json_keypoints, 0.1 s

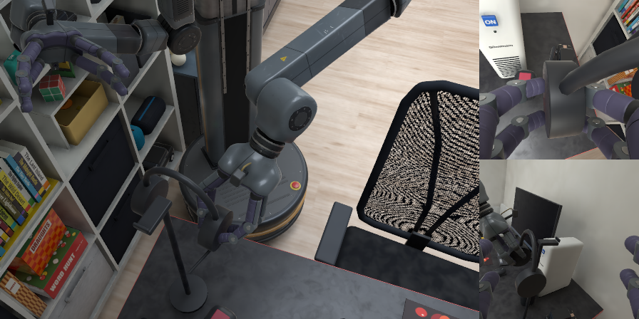R 356 -521 1278, 99 10 -7, 11 -95 28, 151, tips 22 -87 176, 22 87 176, -22 87 176, -22 -87 176. L 631 -369 1088, 18 -61 -77, -86 -48 18, 26, tips 22 22 175, 22 -23 175, -22 -24 175, -22 22 175. Camera 997 -499 1810, -54 26 -80, 44 90 0
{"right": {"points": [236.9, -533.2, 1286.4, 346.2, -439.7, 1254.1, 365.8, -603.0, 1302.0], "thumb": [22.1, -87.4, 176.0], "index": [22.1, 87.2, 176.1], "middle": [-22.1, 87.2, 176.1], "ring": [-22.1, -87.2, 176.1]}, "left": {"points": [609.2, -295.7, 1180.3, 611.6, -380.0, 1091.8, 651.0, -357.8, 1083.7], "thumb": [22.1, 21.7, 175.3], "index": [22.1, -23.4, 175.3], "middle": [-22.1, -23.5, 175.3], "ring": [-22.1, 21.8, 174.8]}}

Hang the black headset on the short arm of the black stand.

{"right": {"points": [236.9, -532.9, 1286.4, 346.2, -439.4, 1254.1, 365.9, -602.7, 1302.0]}, "left": {"points": [621.5, -314.0, 1182.5, 630.9, -394.1, 1092.3, 657.4, -378.6, 1086.6], "thumb": [22.1, -7.5, 161.5], "index": [22.1, 15.9, 154.9], "middle": [-22.1, 15.8, 155.0], "ring": [-22.1, -16.2, 155.0]}}
